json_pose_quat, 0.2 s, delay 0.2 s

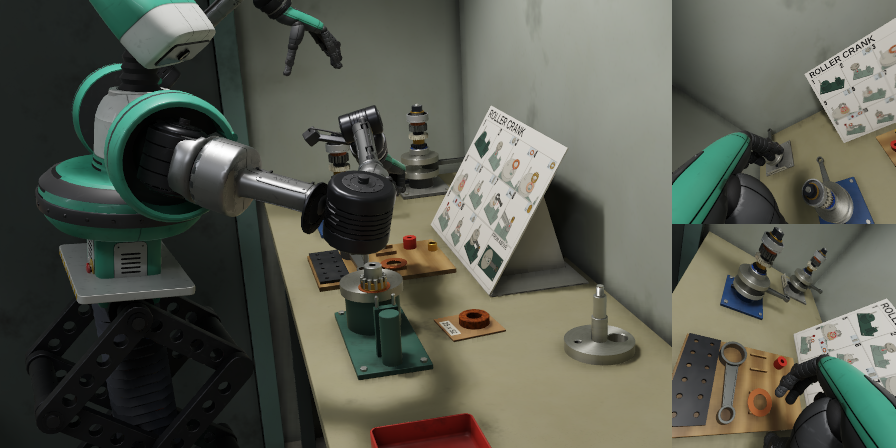R 455 -41 146, -1 0 -100, 67 74 0, 39, tips 15 19 124, 24 73 125, 6 74 125, -10 40 66, -22 40 59. L 480 294 384, 0 -1 -100, -100 1 0, 96, tips 15 12 123, 21 -106 124, 4 -106 125, -13 -107 122, -28 -104 102. Base. Camera -193 -1471 660, 35 88 -32, 92 -39 -8
{"right": {"position": [0.455, -0.041, 0.146], "rotation": [0.003, -0.360, -0.933, 0.000], "gripper": 0.039, "thumb": [0.015, 0.019, 0.124], "index": [0.024, 0.073, 0.125], "middle": [0.006, 0.074, 0.125], "ring": [-0.010, 0.040, 0.066], "little": [-0.022, 0.040, 0.059]}, "left": {"position": [0.480, 0.294, 0.384], "rotation": [0.001, 0.704, -0.711, 0.005], "gripper": 0.096, "thumb": [0.015, 0.012, 0.123], "index": [0.021, -0.106, 0.124], "middle": [0.004, -0.106, 0.125], "ring": [-0.013, -0.107, 0.122], "little": [-0.028, -0.104, 0.102]}, "base": [0.000, 0.000, 0.000]}

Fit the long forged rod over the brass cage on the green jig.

{"right": {"position": [0.454, -0.022, 0.139], "rotation": [0.003, -0.283, -0.959, 0.000], "gripper": 0.028, "thumb": [0.016, 0.025, 0.124], "index": [0.024, 0.069, 0.125], "middle": [0.006, 0.070, 0.125], "ring": [-0.010, 0.040, 0.065], "little": [-0.021, 0.040, 0.059]}, "left": {"position": [0.480, 0.294, 0.385]}}
